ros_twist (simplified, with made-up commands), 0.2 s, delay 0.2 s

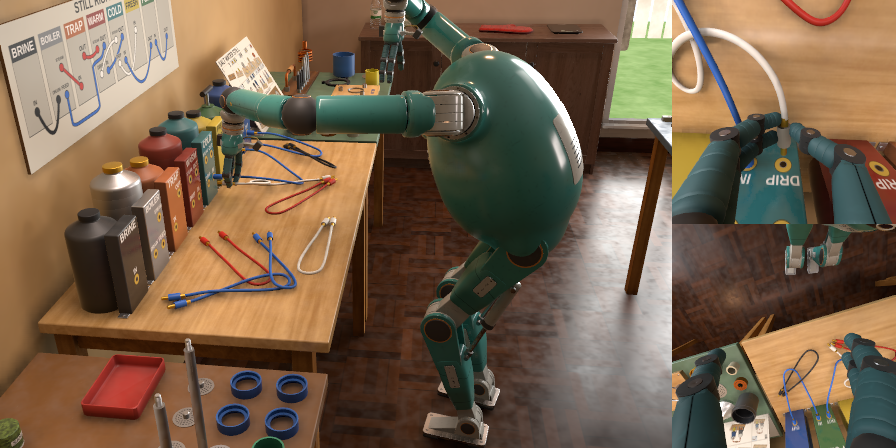R 327 -176 300, 0 0 -100, 0 100 0, 126, tips 0 -75 146, 12 74 147, -12 74 147. L 664 247 69, 13 3 -99, -24 97 0, 8, tips 0 13 144, 12 -10 146, -12 -12 146. Base. Camera -286 1756 821, 34 -82 -45, -93 -38 -2

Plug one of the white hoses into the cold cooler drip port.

right_twist: {linear: {x: 0.000, y: 0.000, z: 0.000}, angular: {x: 0.00, y: 0.00, z: 0.00}}
right_gripper: {position: 0.126}
right_thumb: {thumb_x: 0.000, thumb_y: 0.000, thumb_z: 0.000}
right_index: {index_x: 0.000, index_y: 0.000, index_z: 0.000}
right_middle: {middle_x: 0.000, middle_y: 0.000, middle_z: 0.000}
left_twist: {linear: {x: 0.013, y: 0.008, z: -0.002}, angular: {x: 0.02, y: 0.15, z: -0.08}}
left_gripper: {position: 0.000}
left_thumb: {thumb_x: 0.000, thumb_y: 0.000, thumb_z: 0.000}
left_index: {index_x: 0.000, index_y: 0.000, index_z: 0.000}
left_middle: {middle_x: 0.000, middle_y: 0.000, middle_z: 0.000}
cmd_vel: {linear: {x: 0.000, y: 0.000}, angular: {z: 0.00}}
